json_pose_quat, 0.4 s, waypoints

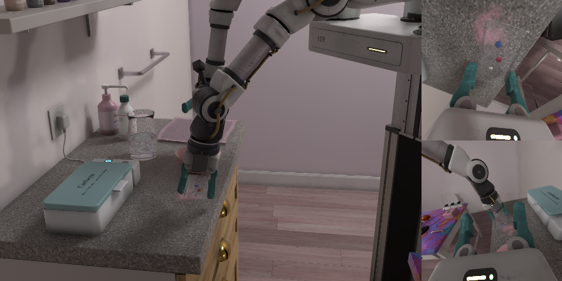R 500 -118 179, 53 85 0, 85 -53 0, 72. L 588 26 44, 17 -6 -98, -85 50 -18, 49. Camera 956 889 510, -40 -85 -35, -90 43 -3
{"right": {"position": [0.500, -0.118, 0.179], "rotation": [0.343, -0.619, -0.342, -0.618], "gripper": 0.072}, "left": {"position": [0.588, 0.026, 0.044], "rotation": [0.059, -0.496, 0.863, -0.070], "gripper": 0.049}}

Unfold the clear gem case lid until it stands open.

{"right": {"position": [0.511, -0.096, 0.179]}, "left": {"position": [0.588, 0.026, 0.134], "rotation": [0.057, -0.497, 0.863, -0.068], "gripper": 0.040}}
